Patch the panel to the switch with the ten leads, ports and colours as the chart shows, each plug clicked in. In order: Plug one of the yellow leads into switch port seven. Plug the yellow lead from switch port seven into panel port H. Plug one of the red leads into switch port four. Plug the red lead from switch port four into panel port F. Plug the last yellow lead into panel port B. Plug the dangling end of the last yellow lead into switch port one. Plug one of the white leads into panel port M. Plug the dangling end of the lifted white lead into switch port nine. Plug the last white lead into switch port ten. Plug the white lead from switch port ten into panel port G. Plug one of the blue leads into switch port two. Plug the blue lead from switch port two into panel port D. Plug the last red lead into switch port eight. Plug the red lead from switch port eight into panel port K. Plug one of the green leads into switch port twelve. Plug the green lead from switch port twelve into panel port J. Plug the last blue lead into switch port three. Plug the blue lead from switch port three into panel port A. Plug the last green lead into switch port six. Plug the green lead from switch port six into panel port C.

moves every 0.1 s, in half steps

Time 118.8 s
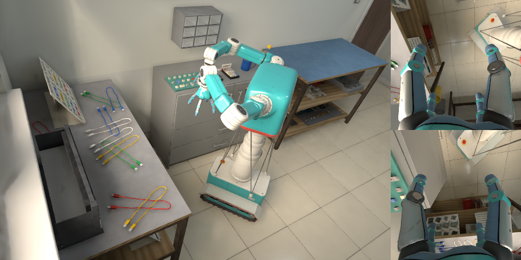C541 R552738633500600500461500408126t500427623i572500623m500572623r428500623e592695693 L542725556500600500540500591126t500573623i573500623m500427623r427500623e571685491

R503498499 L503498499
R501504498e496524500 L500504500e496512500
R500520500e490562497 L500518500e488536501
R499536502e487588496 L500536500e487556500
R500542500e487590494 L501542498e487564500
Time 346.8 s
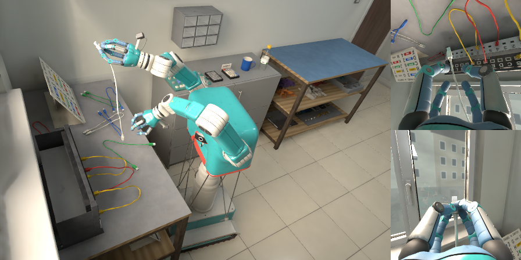C541 R437619483404473492475568569002t500498620i506500622m500514622r484500622e497665553 L463722496430571494556550434036t500525623i525500623m500475623r475500623e538655444

hold
hold
hold
hold
hold
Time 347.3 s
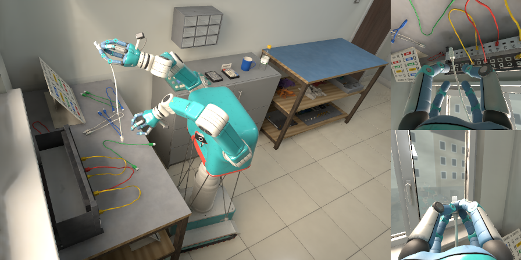C541 R437619483404473492475568569002t500498620i506500622m500514622r484500622e497665553 L463722496430571494556550434036t500525623i525500623m500475623r475500623e538655444

hold
hold
hold
hold
hold
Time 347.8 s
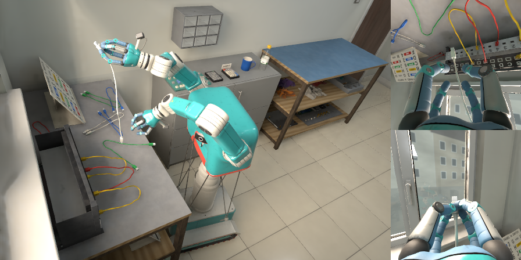C541 R437619483404473492475568569002t500498620i506500622m500514622r484500622e497665553 L463722496430571494556550434036t500525623i525500623m500475623r475500623e538655444

hold
hold
hold
hold
Rr527500482
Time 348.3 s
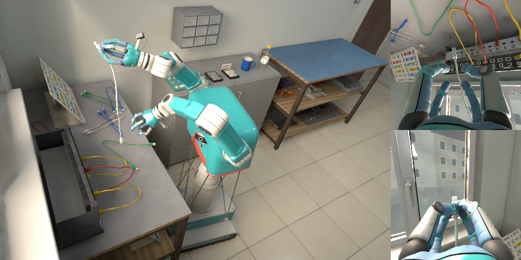C541 R437619483404473492475568569002t500498620i506500622m500514622r484500622e497665553 L463722495430571494556550434036t500525623i525500623m500475623r475500623e538655444

hold
hold
hold
hold
hold
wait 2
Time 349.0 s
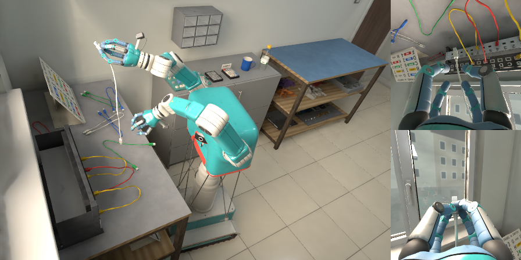C541 R437619483404473492475568569002t500498620i506500622m500514622r484500622e497665553 L463722496430571494556550434036t500525623i525500623m500475623r475500623e538655444

L501508503503498499500
L498524504505496498500
L497548505510492498500
L495564506513488497500
L494568508513488497500e462526517
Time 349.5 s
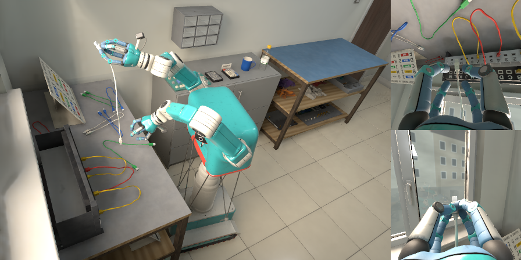C541 R437619483404473492475568569002t500498620i506500622m500514622r483500622e497665553 L462734497432573495561553442036t500525623i525500623m500475623r475500623e533659445

L494564508511488496500e465524516
L499544506508492497500e473520509
L501526503505496498500e483514503
L502512501503498499500
hold
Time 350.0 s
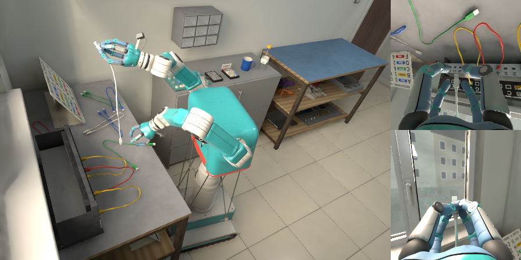C541 R437619483404473492475568569002t500498620i506500622m500514622r483500622e497665553 L461743498433574495565555448036t500525623i525500623m500475623r475500623e526663447

hold
hold
hold
L487496498500496500500
L472496497500494500500
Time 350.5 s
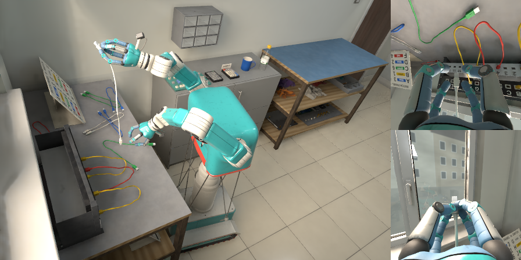C541 R437619483404473492475568569002t500498620i506500622m500514622r484500622e497665553 L459743497433574494566555450036t500525623i525500623m500475623r475500623e526663448

L462498495498494499500
L460498491498494499500
L464498491
L470496494t500495500i496500500m500504500r505500500
L478496496t500494500i495500500e496506504
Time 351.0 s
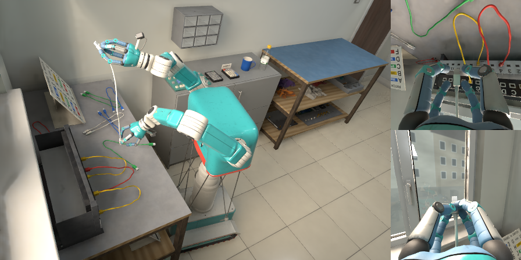C541 R437619483404473492475568569002t500498620i506500622m500514622r484500622e497665553 L449743495434575491568554451032t500522623i523500623m500476623r477500623e522667449

L485496495t500494500m500505500r506500500
L492494498t500494500i495500500m500505500r506500500
L496494498t500494500i495500500m500505500r506500500
L500494500t500494500i495500500m500505500r506500500
L500494500t500494500i495500500m500501500r501500500
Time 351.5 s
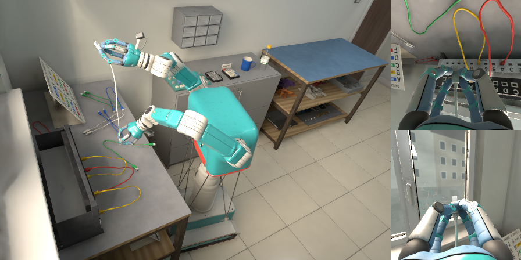C541 R437619483404473492475568569002t500498620i506500622m500514622r484500622e497665552 L447743495434575491568554451018t500513624i516500623m500482624r483500624e522668449

Lt500494500i495500500m500500499
Lt500494500i495500500r500500499
Lt500494500i495500500
Lt500494500i494500500
Li494500499
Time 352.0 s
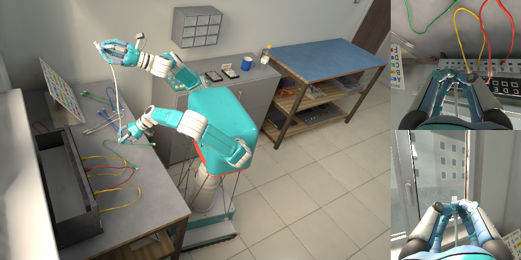C541 R437619483404473492475568569002t500498620i506500622m500514622r483500622e497665552 L447742495434575491568554451011t500505624i510500624m500480623r483500624e522668449

Lt500498499i494500499m500500501
Li493500499
Lt500489494i486500492m500512495r513500494
Lt500483490i479500486m500520489r521500489
Lt500483489i478500484m500521488r521500488
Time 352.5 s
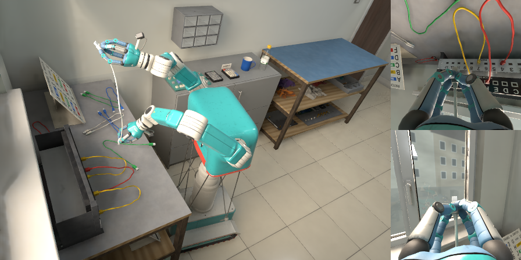C541 R437619483404473492475568569002t500498620i506500622m500514622r483500622e497665552 L447742495434575491568554451007t500503623i507500624m500482622r487500622e522668449

Lt500482487i475500481m500523486r522500486
Lt500480485i472500477m500526483r525500483
Lt500479485m500527483
Lt500479484i472500476m500528482r526500482
Li471500476m500529481r526500481
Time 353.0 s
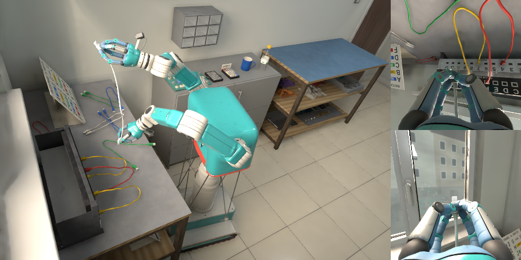C541 R437619483404473492475568569002t500498620i506500622m500514622r483500622e497665552 L447742495434575491568554451006t500502623i507500623m500483622r487500622e522668449

Lt500478483i470500474m500529480r527500480
Lm500530480r528500480e488518483
Lt500478482i469500473m500531479r528500479e479538465
Lt500477482i469500472m501531478r529499478e478546462
Lt500477481i468500471m501532477e479548465
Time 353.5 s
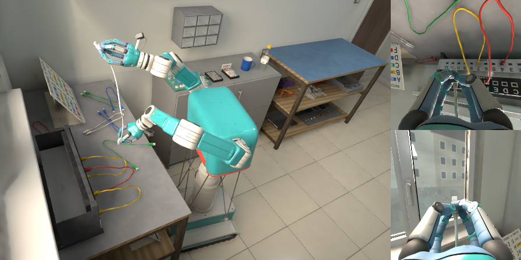C541 R436619483404473492475568569002t500498620i506500622m500514622r483500622e497665553 L447743495434575491568554451006t500502623i507500623m500482622r487500622e519674443

Lt500476481r530499477e478552467
R503500504 L500498500497502501500t500476480i467500470m501533476r531499476e481546475
R498516508501498498500 L495502502489510499500i467500469m501534475r531499475e487526496
R491536518501496494500 L491506504478520500500t500475479i466500468m501535474r531499475
R485566530501494489500 L485512508461536498500i466500467m501535473r532499474
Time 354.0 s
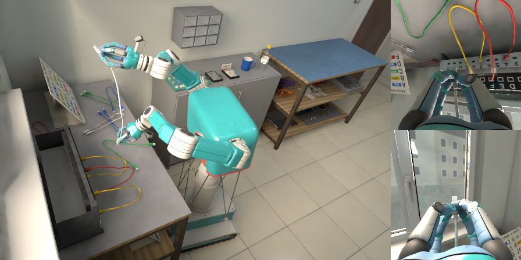C541 R435625486404476490475568569002t500498620i506500622m500514622r483500622e493664557 L445744495433574489562547438006t500501622i506500623m500482622r488500622e515683439

R481590538502492487500 L479516507448548497500t500474478i465500466m501535472r532499473
R476604544503490486500t500516488i471500475m500472479r530500479 L473520509439554497500m501535473r532499473
R475608546502490483500t500518486i468500471m500469476r533500475 L473522509436556495500m501535473r532499473e488496547
R477610547502490483500t500520483i466500467m500466472r536500471e449528571 L473522509435556492500m501535473r532499473
R478610545502490483500 L473522509433554491500t500475478m501535472r532499473
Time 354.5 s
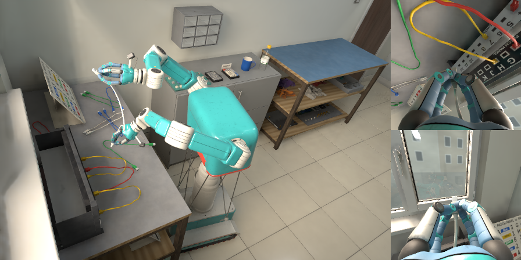C541 R428655498403490480479570568002t500499620i506500622m500514622r484500622e476671578 L438750497431570482520495402005t500501622i506500623m500482622r488500622e512682450

R477608547503492481500 L471522508431554490500m502535472r532498473
R475612546504492482500t500519484i467500469m500467473r535500473 L471522508432554488500m500536472r533500472
R475612546504490484500t500516487i469500473m500470477r532500477 L474522507431552486500
R475610546502490483500t500513491i474500480m500475483r527500483 L474522507431552486500
R475608546503490481500 L473522509430552483500
